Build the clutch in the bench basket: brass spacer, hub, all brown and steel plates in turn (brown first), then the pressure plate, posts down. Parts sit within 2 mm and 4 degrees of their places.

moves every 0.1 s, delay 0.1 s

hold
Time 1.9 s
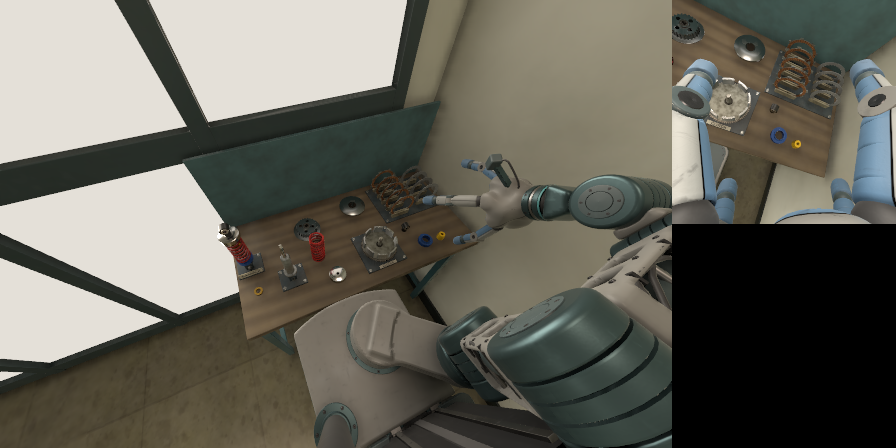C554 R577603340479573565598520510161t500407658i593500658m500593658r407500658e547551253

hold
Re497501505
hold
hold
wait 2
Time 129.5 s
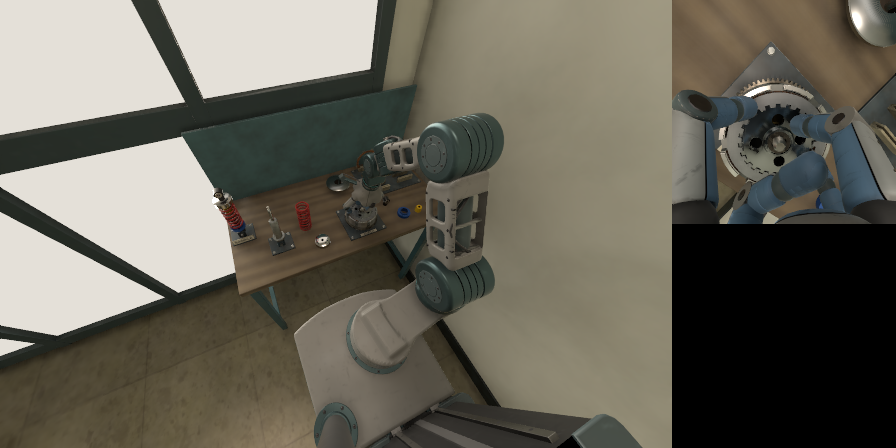C554 R524669393492597522592499540081t500452657i522500658m500551658r524500598e549557329

R500500501500501500500
R500500500
R499501500499499500500
R500501499499499500500
R500500500499501499500
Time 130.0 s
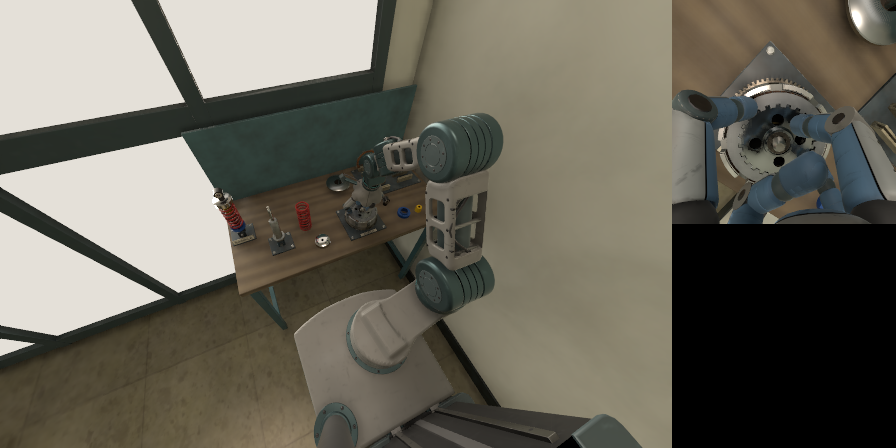C554 R525669393492597521592499539081t500452657i522500658m500551658r524500598e549557330

R500500500499500499500e501504498
R500501501e501505500
R501500501499500500500e500501502
R500500501
R500500500499500499500
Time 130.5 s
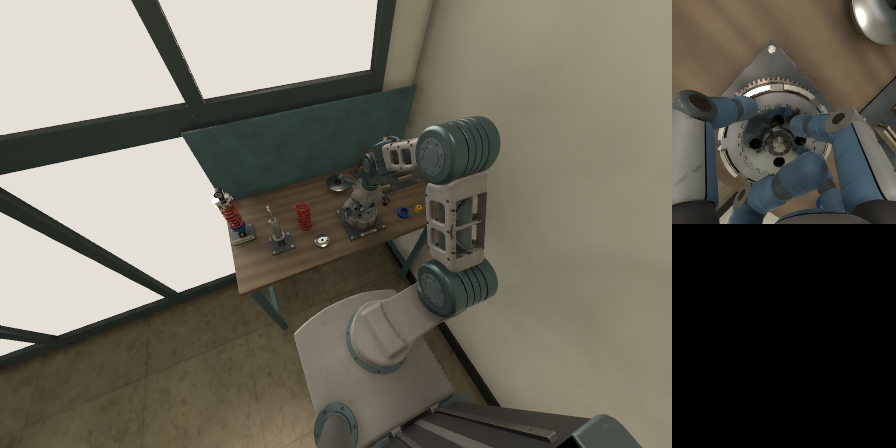C554 R524669394492598519592499540081t500452657i522500658m500551658r524500598e549558330

Rt500498501
Rt500497501
Rt500496501
Rt500498500
Rt500491500m500506499
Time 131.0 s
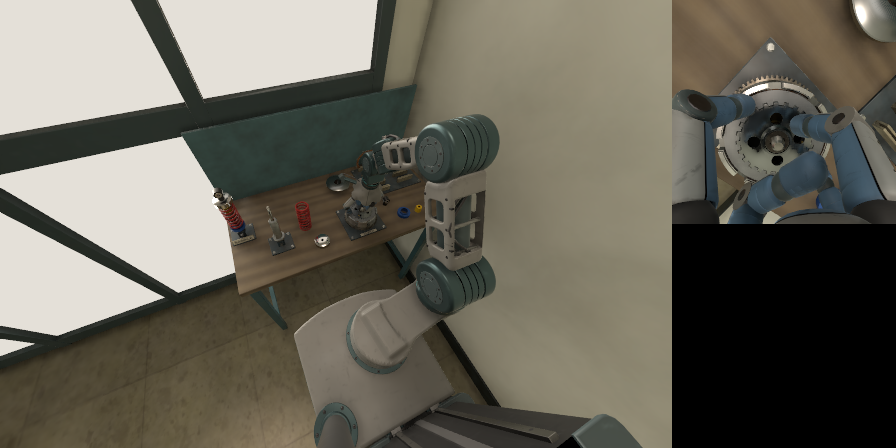C554 R525669394493598519592499539081t500449658i522500658m500548658r524500598e548558330

Rt500488499m500506498
Rt500486499
Rt500484499m500507499
Rt500484500m500509500
Rm500509501
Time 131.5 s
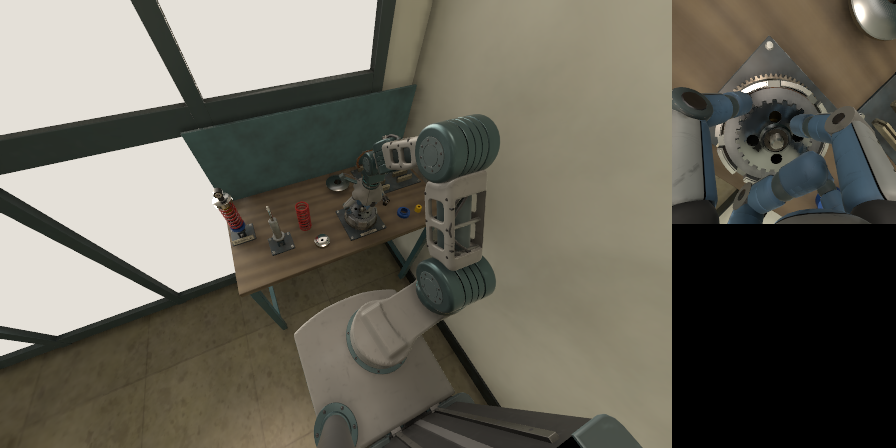C554 R525669394494598519592498539086t500445657i522500658m500550656r524500598e548558330

Rt500486501m500505502
Rt500487502m500499502
Rt500489502m500495501
Rt500491502m500495500
Rt500492501
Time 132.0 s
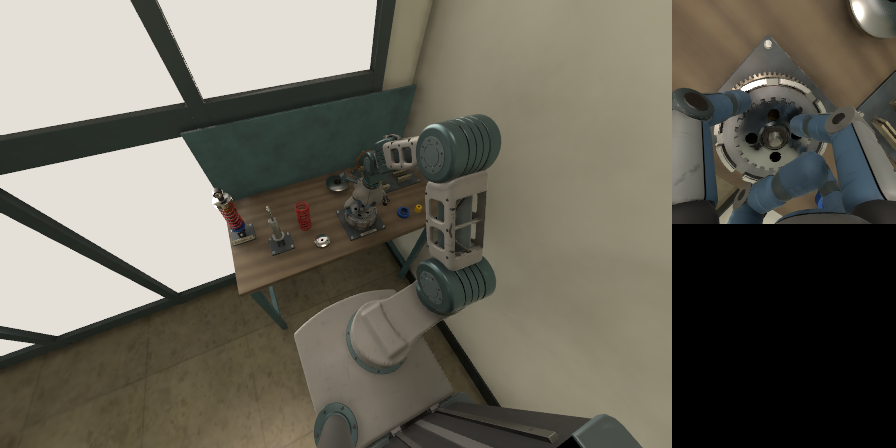C554 R526669394494598519592499539094t500444659i522500658m500557658r524500598e549558330

Rt500492499
Rt500492498m500497500
Rt500492496m500495499
R495499499t500492496m500493499
R495495499m500491499
